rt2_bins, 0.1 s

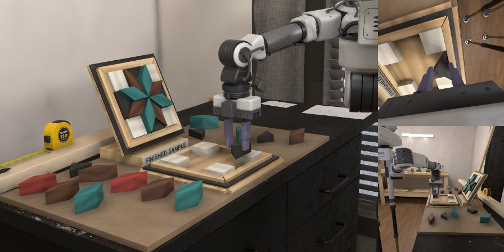R 556 16 87, 0 0 -100, -100 2 0, 36. Base. Camera -95 1076 460, 58 -77 -25, -80 -59 -4

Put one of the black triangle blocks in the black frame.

0 128 129 127 128 128 128 189 128 128 128
